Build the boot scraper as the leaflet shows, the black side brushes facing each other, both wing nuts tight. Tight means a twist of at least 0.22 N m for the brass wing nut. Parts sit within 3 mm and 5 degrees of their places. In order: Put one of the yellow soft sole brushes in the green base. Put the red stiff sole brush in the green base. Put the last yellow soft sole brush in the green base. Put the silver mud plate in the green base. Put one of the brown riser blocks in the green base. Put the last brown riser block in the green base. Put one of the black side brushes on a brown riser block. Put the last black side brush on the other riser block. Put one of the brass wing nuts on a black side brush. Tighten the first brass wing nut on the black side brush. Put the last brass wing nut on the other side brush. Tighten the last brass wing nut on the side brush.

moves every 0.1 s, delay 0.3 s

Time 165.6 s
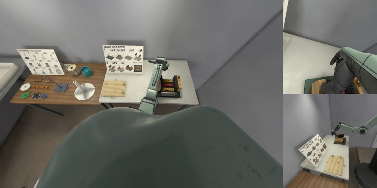C562 R553687414499600499558501581047t519510647i520601648m508552589r487549579e515646306

R499502483
R499503493t498497500
Rt499496500
R500502500
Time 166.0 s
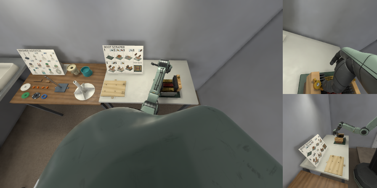C562 R557687407500600500558500581041t519516647i520601648m508552589r487549579e516650301

Rt500496500
R498501499t500496500
R490501495
R481502492t500496500
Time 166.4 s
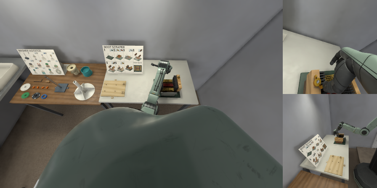C562 R557687406500600500558501582042t517515647i520601648m508552589r487549579e516650299

R476502499
R478501510
R487501520t501498501
R498501525
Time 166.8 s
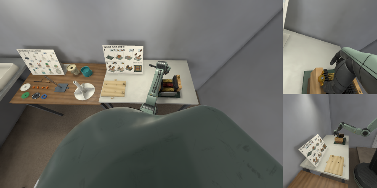C562 R552688404500600500558501582044t516513647i520601648m508552589r487549579e514652297

R510501521
R519501514501500500500t503505500
R523500502t501507500
R523501491t498507500
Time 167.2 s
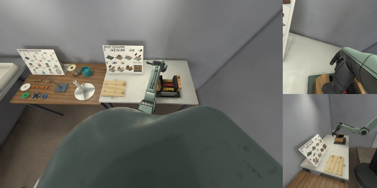C562 R548688412500600499558501582051t515506647i520601648m508552589r487549579e513649302

R516502481t498505500
R507501475t499503500
R494502476
R483503482t497496500
